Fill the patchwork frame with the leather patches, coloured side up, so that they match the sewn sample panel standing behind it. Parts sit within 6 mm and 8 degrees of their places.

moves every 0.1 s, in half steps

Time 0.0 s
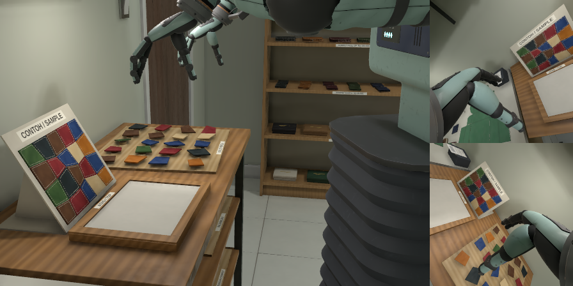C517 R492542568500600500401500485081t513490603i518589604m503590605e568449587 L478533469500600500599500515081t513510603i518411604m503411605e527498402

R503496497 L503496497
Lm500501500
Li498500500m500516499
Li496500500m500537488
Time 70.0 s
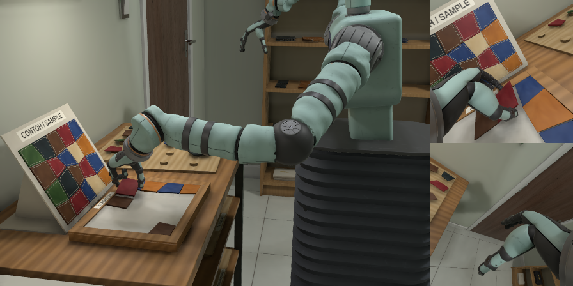C517 R536549697500600500420500559081t513490603i518589604m503590605e622475695 L449606520510594533598497479030t513491605i512434605m506463554e538568479

hold
hold
L501500502
L503502503497502500500
L503504503
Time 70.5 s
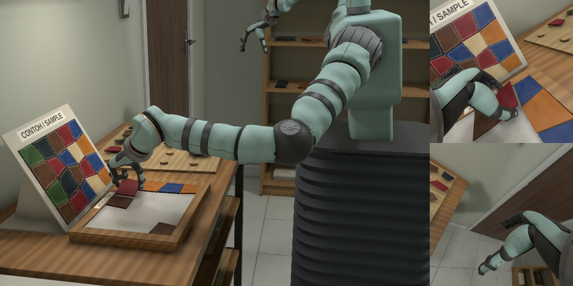C517 R536549696500600500420500559081t513490603i518589604m503590605e622475695 L449607520510594532598496478030t513491605i512434605m506463554e537568480

L500506500500500500500
L497502500
L497498500
L497496497
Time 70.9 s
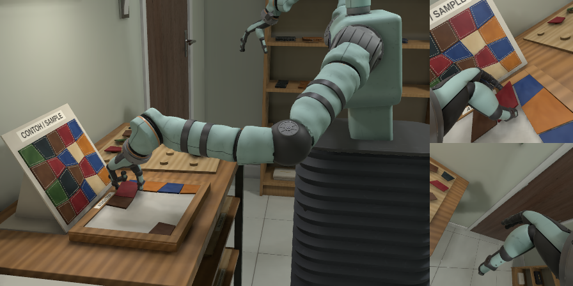C517 R536549697500600500420500559081t513490603i518589604m503590605e622475695 L448608520511594532598496478030t513491605i512434605m506463554e537569481

L499496496
hold
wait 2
Lt500496500i501504500
Lt501500500i500501500
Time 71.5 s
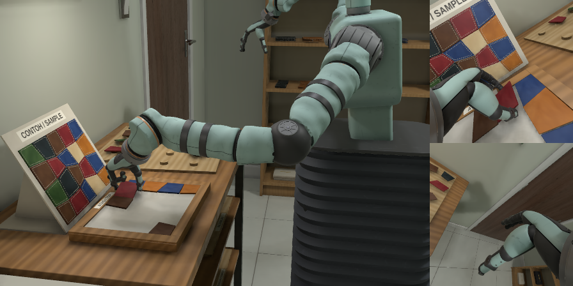C517 R536549697500600500420500559081t513490603i518589604m503590605e622475695 L448608520511594532598496478030t513491605i512434605m506463554e537568481

Lt500501500i500499500
Lt500502500i500498500
Lt500502500i500498500
Lt500503500i500497500
Lt500508500i500491500m500501503
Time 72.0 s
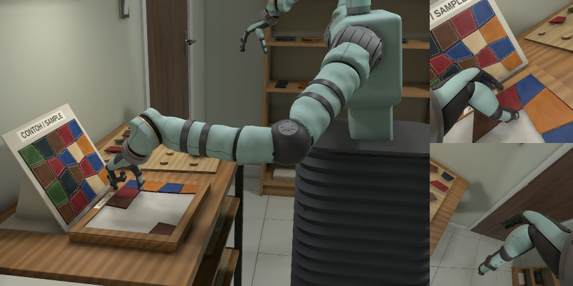C517 R536549697500600500420500559081t513490603i518589604m503590605e622475695 L448608520511594532598496478035t513495605i512431605m506463554e537568481

Lt499512500i500486500m500500505
Lt499509500m500501506
Lt500504500m500500505
hold
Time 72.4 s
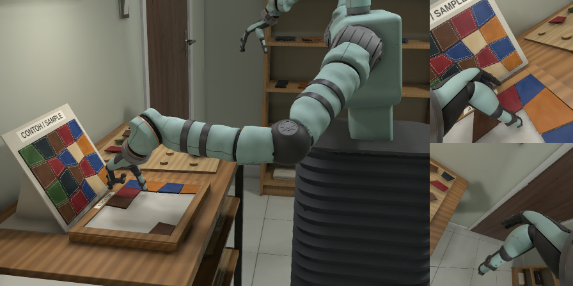C517 R536549697500600500420500559081t513490603i518589604m503590605e622475695 L448608520511594532598496478051t513505605i512418605m506464560e537568481

Lm500500502
L503488500
L502476506500502500500
L501466526497510503500
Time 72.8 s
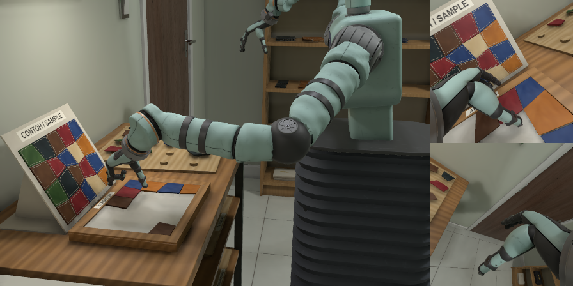C517 R536549696500600500420500559081t513490603i518589604m503590605e622475695 L448605521511594531597497477051t513504605i512418605m506464562e536567480

L499462558494524502500
L498464585493536504500e457498539
L496472605490544506500
L497480615488548507500
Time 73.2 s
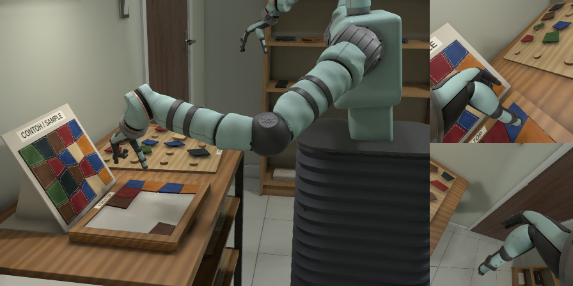C517 R536549697500600500420500559081t513490603i518589604m503590605e622475695 L447599541515597520586497450051t513504605i512418605m506464562e528566488

L497484615489548509500
L500488615492548509500
L500492615493548511500
L498496613493548511500
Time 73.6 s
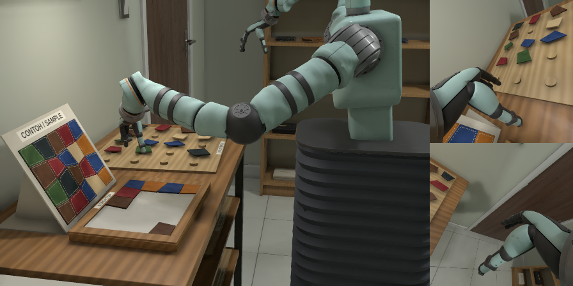C517 R536549697500600500420500559081t513490603i518589604m503590605e622475695 L446598566513599508562498422051t513504605i512418605m506464562e517565504

L498500613495548512500
L498502613496548514500
L500506612496548514500
L501512601497542513500
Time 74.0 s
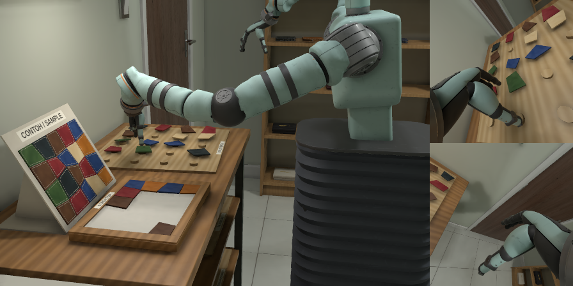C517 R536549697500600500420500559081t513490603i518589604m503590605e622475695 L445600591505600501529499404051t513504605i512418605m506464562e509561526

L500516584499536511500
L500516560499526508500
L503516534499516506500
L503512516
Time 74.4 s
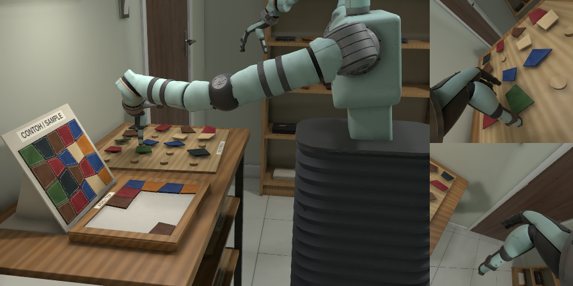C517 R536549697500600500420500559081t513490603i518589604m503590605e623475695 L445604603501600500512500401051t513504605i512418605m506464562e508556543

L503508503501502502500
L502502499
hold
hold
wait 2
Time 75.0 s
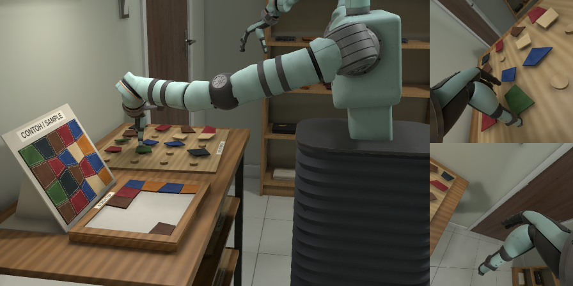C517 R536549697500600500420500559081t513490603i518589604m503590605e623475695 L445605604500600500511500401051t513504605i512418605m506464562e508556545

L503496495
L504496492
hold
hold
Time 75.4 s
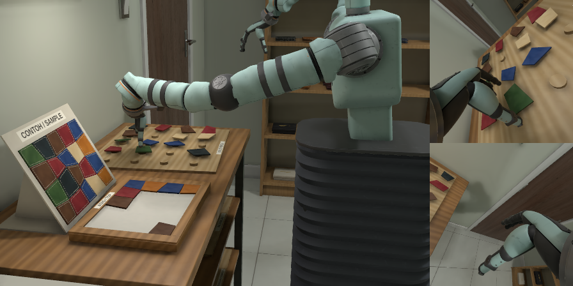C517 R536549697500600500420500559081t513490603i518589604m503590605e623475695 L445605603500600500512500401051t513504605i512418605m506464562e508557544

hold
L511510501t500496500i501505500
L519524505
L517524502i500505500
